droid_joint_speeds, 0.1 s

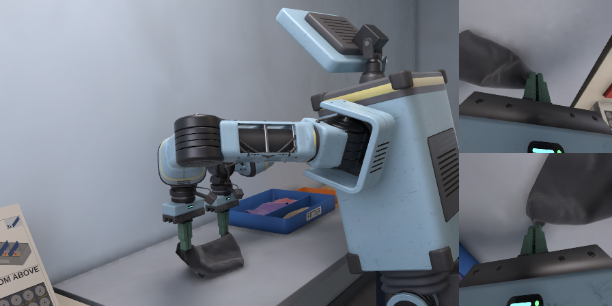R joints 93 -10 -95 55 -96 82 -112, 491 100 75, 0 0 -100, 3 100 0, 2. L joints 119 64 -122 111 -90 71 -138, 418 354 117, 1 0 -100, 5 100 0, 2. Torso joints 497. Base. Camera -451 1272 534, 60 -78 -14, -79 -60 -5

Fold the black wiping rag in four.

[0.30, 0.37, 0.16, 0.71, 0.12, 0.24, 0.50, 0.97, 0.34, 0.09, 0.05, 0.37, 0.09, 0.24, 0.06, 1.00, -0.007, 0.000, 0.000, 0.00]
